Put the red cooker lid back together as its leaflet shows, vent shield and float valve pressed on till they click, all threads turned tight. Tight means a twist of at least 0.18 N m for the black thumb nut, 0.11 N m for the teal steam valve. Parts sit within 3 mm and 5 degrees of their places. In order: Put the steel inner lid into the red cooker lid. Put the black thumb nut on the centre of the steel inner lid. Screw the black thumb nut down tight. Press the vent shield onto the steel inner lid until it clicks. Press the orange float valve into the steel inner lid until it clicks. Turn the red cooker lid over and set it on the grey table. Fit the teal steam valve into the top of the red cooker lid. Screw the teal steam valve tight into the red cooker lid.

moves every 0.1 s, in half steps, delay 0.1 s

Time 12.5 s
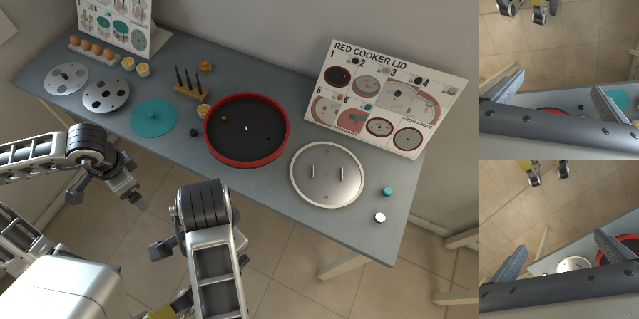C563 R487644278500600500431500573110e500608210 L431665313500600500431500573110e361624297

hold
R500494500 L500494500
R500480500e500482500 L500480500e500482500
R500464500e500464500 L500464500e500464500
R500452500e498456501 L500454500e500454500
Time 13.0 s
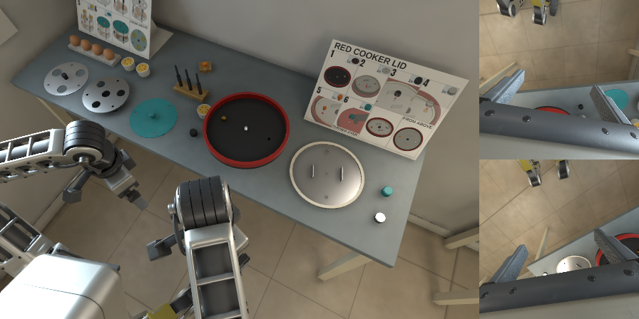C563 R487641278500600500431500573110e500606210 L431662313500600500431500573110e362622297

R500450500e498458501 L500450500e502456499
R500456500e500460500 L500454500e502458499
R500466500e502460499 L500466500e498462501
R500480500e503466498 L500482500e497470502
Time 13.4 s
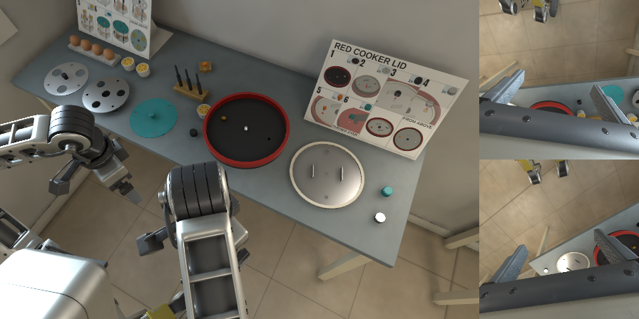C563 R487631278500600500431500573110e499597210 L431652313500600500431500573110e362613297

R500494500
hold
hold
hold
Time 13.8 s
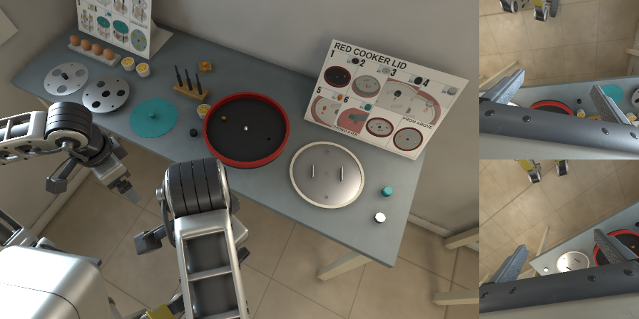C563 R487629278500600500431500573110e500593210 L431651313500600500431500573110e361609297

hold
B503500503
B512500512
B524501525
B535501537
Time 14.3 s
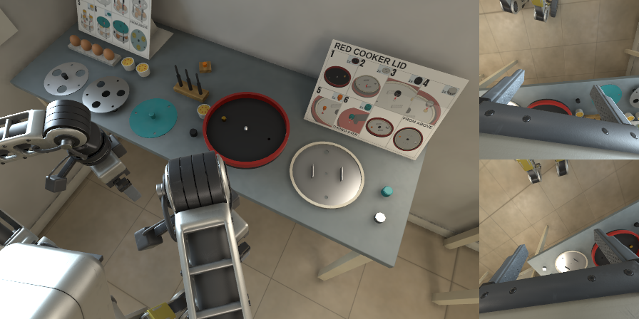C563 R488629281500600500430500571110e501593212 L430650315501600500430500571110e362609298

R502502506 L501502504 B545502547
B553502556
B559503562
B563504566
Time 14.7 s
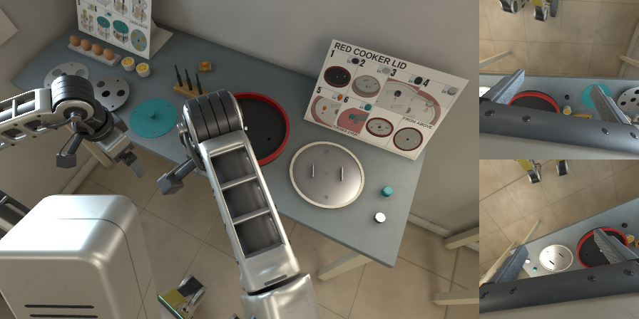C563 R491629304500600500420500560110e513593235 L429651329500600500420500560110e363609301

B565504568
L498500501 B565504568
B562504565
B556504560
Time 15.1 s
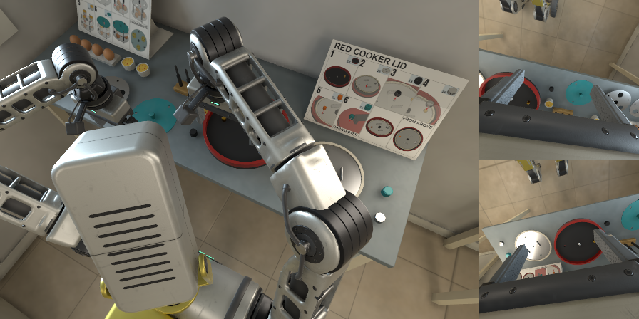C563 R489629336500600500409500542110e525593272 L424651347500600500409500542110e365609306

B549503553
B541502544
B531501533
B520500521
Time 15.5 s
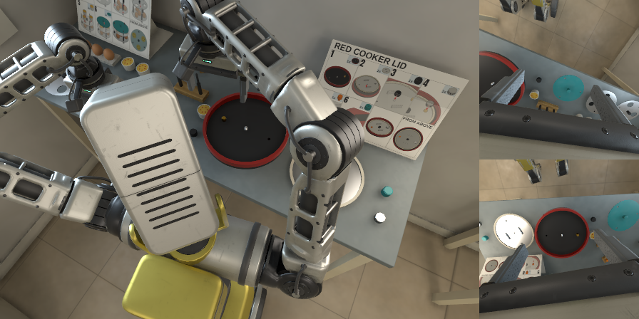C563 R484629359500600500404500528110e529593303 L417651360500600500404500528110e365609310

L501498497 B509500509
R501498494
hold
hold
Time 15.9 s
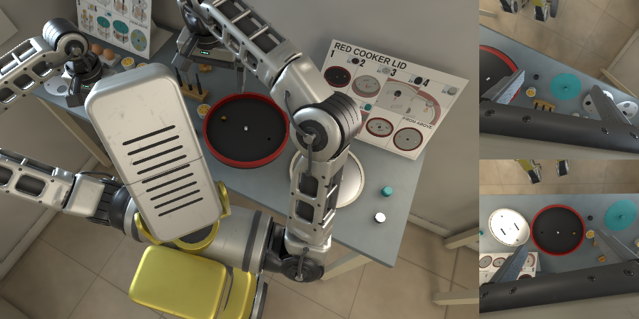C563 R482629362500600500403500525110e529593311 L416650362500600500403500525110e366609311

hold
hold
hold
R521522506500504500500
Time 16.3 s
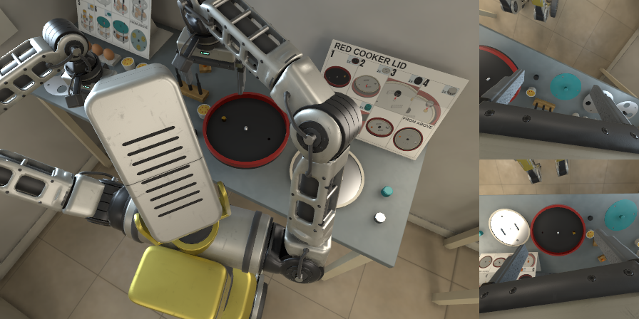C563 R482629362500600500403500525110e530593310 L416651362500600500403500525110e366609311

R543548514500514500500
R564568520500534500500
R573578523500554500500e565512504
R575580522500570500500e571520513
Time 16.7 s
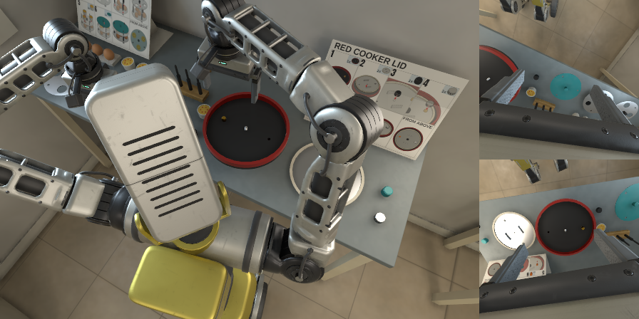C563 R493640365500600500409500542110e537593310 L416651362500600500403500525110e366609311

R575580522500580500500e568526515
R574578520500584500500e559526509
R573578516500584500500e558528507
R574578513500584500500e560532508
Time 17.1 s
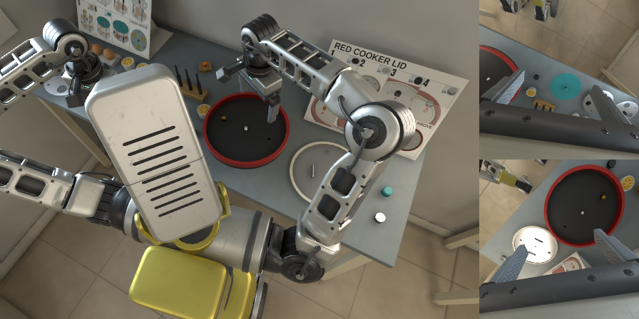C563 R509658370500600500449500586110e552598312 L416651362500600500403500525110e366609311

R574578510500584500500e562536507
R574578506500584500500e564544505
R573578502500584500500e567550503
R575580498500584500500e567556499
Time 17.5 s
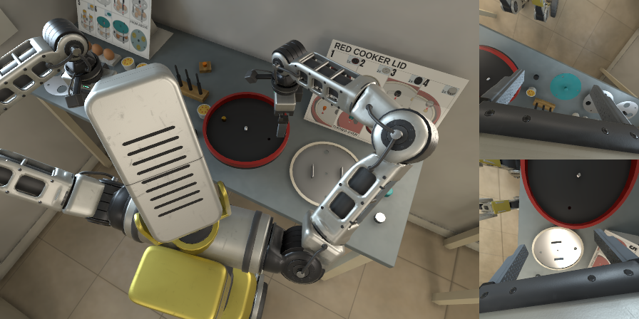C563 R525675371499600500510500600110e566606314 L416651362500600500403500525110e366609311

R575580493499584498500e568562493
R573578487499582498500e566566487
R574576484502582499500e566570480
R574578482502584499500e562572473
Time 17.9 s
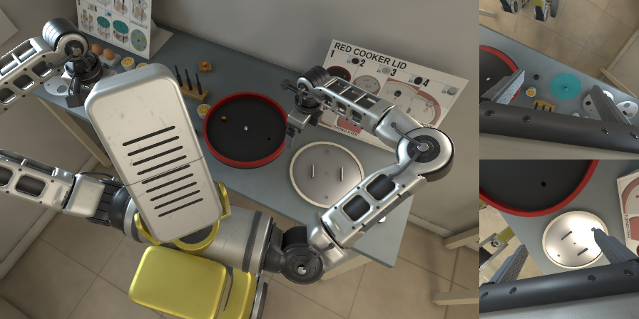C563 R541693369500600500566500575110e580620312 L416651362500600500403500525110e366609311

R572578478500584500500e555572468
R571578477500584500500e548566463
R571580477499582498500e540564463
R567582477499568498500e533560466
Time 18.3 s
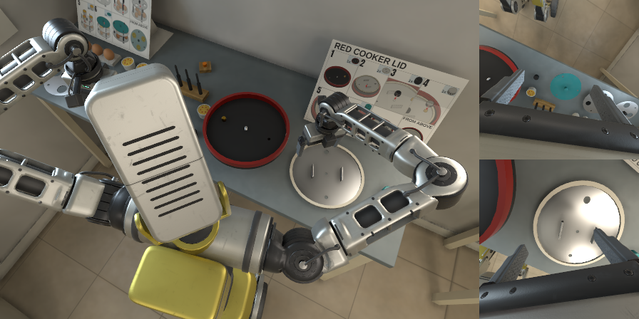C563 R557710364500600500598500521110e593635305 L416650362500600500403500525110e366609311

R560580482500548500500e527558468
R542566487500528500500e515544483
R522548493500512500500
R506524498
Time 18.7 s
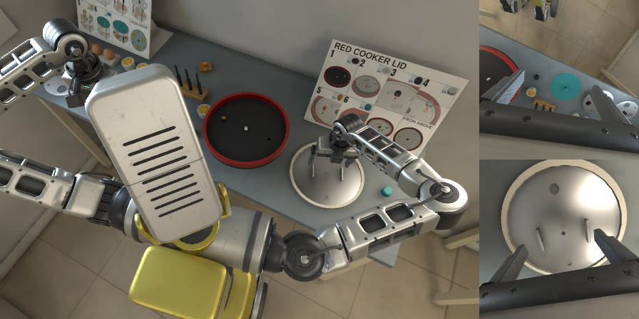C563 R568726360500600500599500489110e598647299 L416650362500600500403500525110e366609311

hold
R500500500
hold
R501504502
R502522503500502500500
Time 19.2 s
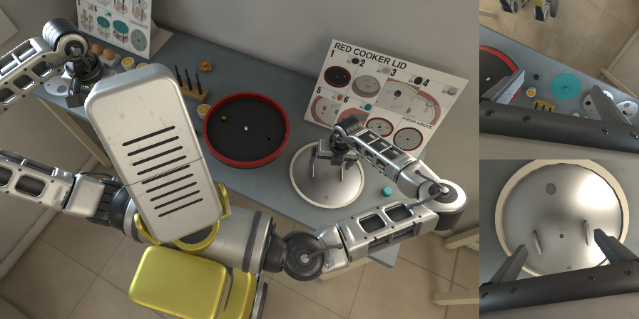C563 R569728360500600500599500489110e598649299 L416651362500600500403500525110e366609311

R505540504
R504546502
R503540501
R500522500
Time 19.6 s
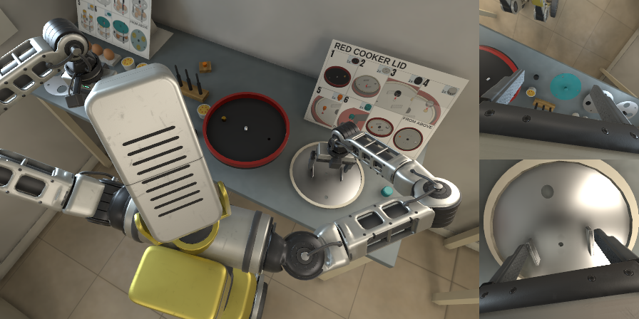C563 R570736361500600500599500488110e598651301 L416651362500600500403500525110e366609311

R500506500502500499460
R501500502502500499460
R500500500500500500460
R500500500500500500490
R500500500500500500490
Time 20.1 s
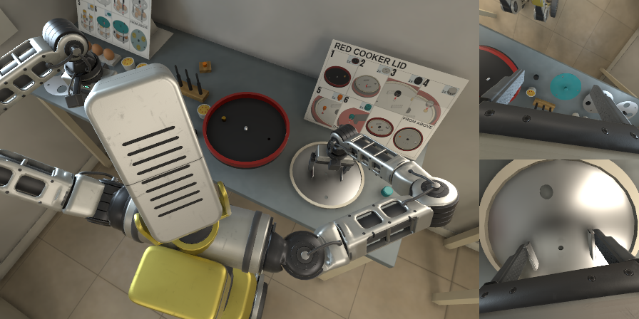C563 R570738361500600500599500488106e598652302 L416651362500600500403500525110e366609311

R500500500500500500490
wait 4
R500468500
R500432500500496500500
R498396501500482500500e503464479
R492378503500466500500e499456481
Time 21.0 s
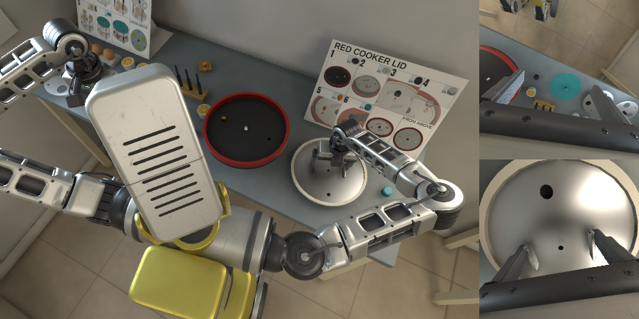C563 R570728361500600500600500491106e598650300 L416650362500600500403500525110e366609311

R470378513500456500500
R445394525500452500500
R414430536500450500500
R393466545500450500500
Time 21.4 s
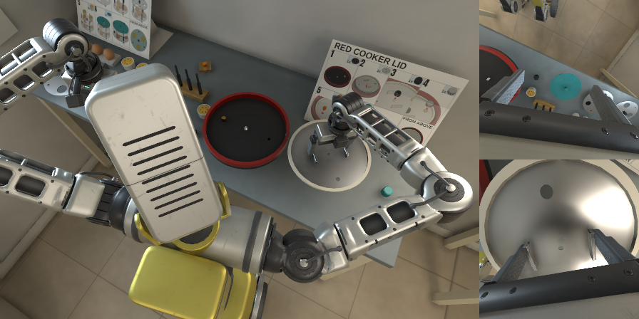C563 R561704365500600500597500524106e597641300 L416650362500600500403500525110e366609311

R382488550500450500500e440476593
R379496549500450500500e430480593
R379498549500450500500e425492589
R381500548500452500500e419498583
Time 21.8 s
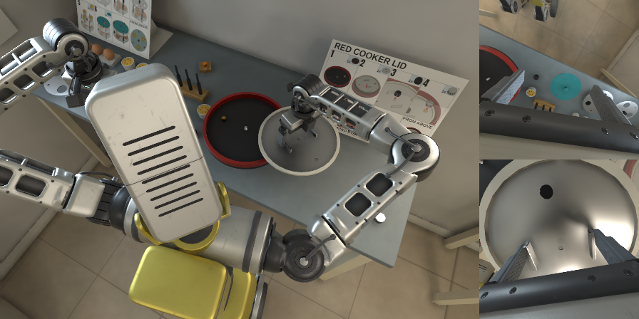C563 R536702375500600500581500559106e584636319 L416651362500600500403500525110e366609311

R382500550501452502500e411502576
R382500550501452502500
R385504548500458500500
R396512543500470500500
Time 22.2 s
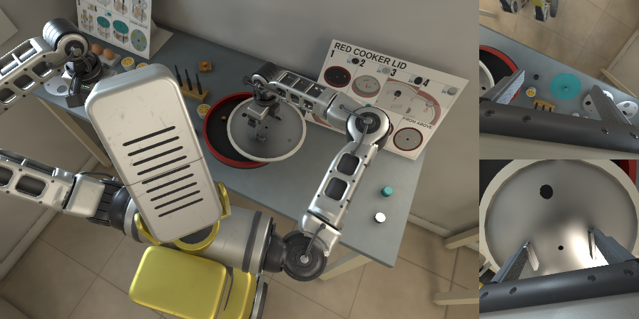C563 R510702386500600499554501584106e565637337 L416651362500600500403500525110e366609311

R427524532503484501500
R462530518503494501500
R488520508
R499506503
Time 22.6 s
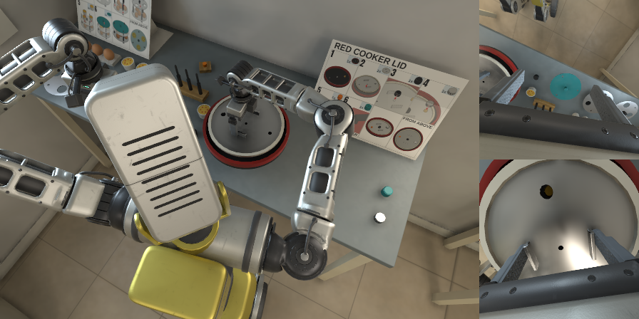C563 R496708392500600500544500590106e550641345 L416651362500600500403500525110e366609311

hold
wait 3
R500500500
R500504500
R500508500
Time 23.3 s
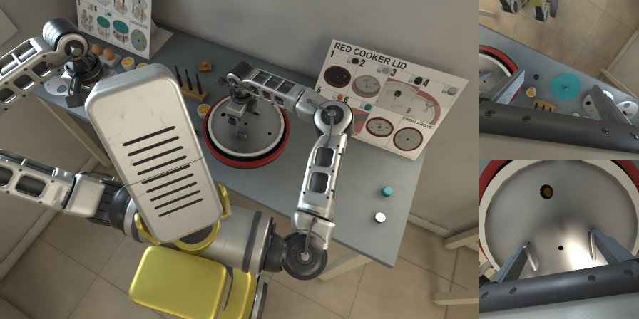C563 R496708392500600500544500590106e550642345 L416651362500600500403500525110e366609311

R501508497
R501508497
R500508500
R500508500
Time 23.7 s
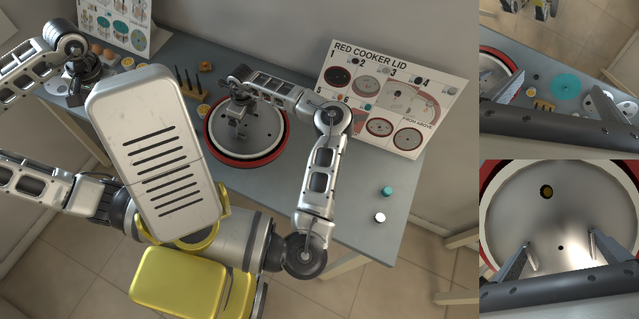C563 R496710392500600500544500590106e550643345 L416651362500600500403500525110e366609311

R500508500
R500508500
R500508500
R500508500
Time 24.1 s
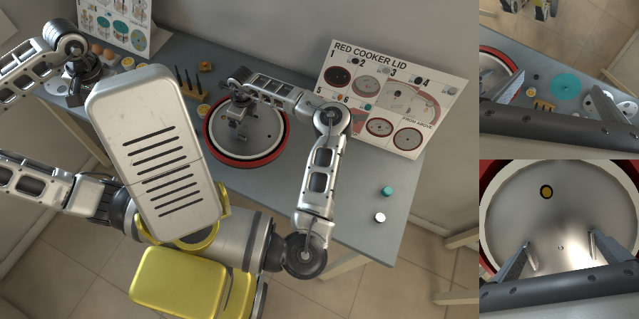C563 R496713392500600500544500590106e550644346 L416651362500600500403500525110e366609311

R500506500
R500506500
R500508500
R500506500
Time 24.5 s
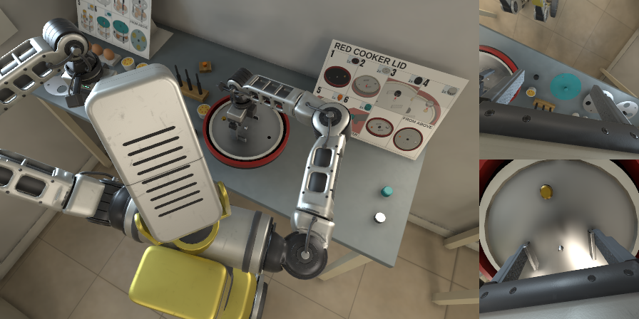C563 R496715392500600500544500590106e550645346 L416651362500600500403500525110e366609311

hold
hold
R499500498500500500510
hold
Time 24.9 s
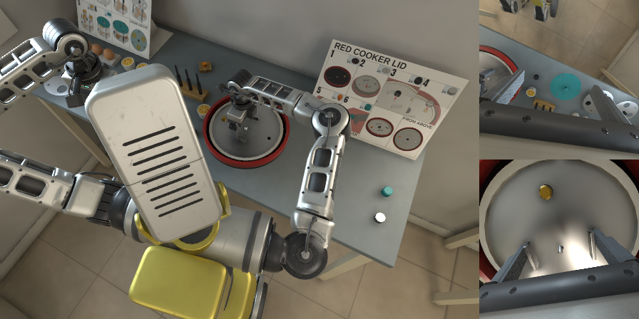C563 R496716392500600500544500590106e549646346 L416651362500600500403500525110e366609311

hold
hold
R502496499 L496498498502500499460
R502476499 L474492491514500496460
R505452497 L453488483527498489460
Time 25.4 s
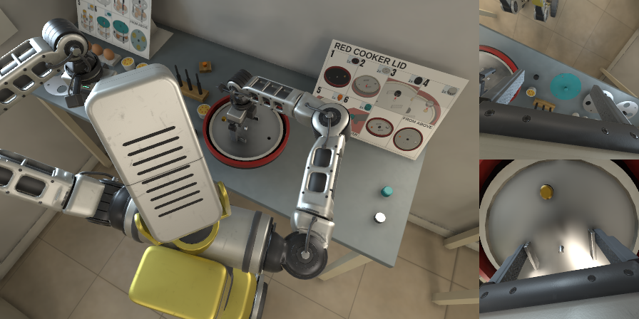C563 R496715392500600500544500590110e550646346 L416650362501600501403500525098e365609311

R523438484 L444488485532492483477
R547436469500498500500 L447492490529486478500
R564454459e565460461 L461502499522482476500
R572476452499496498500e570474458 L472510509514478474500e472584490
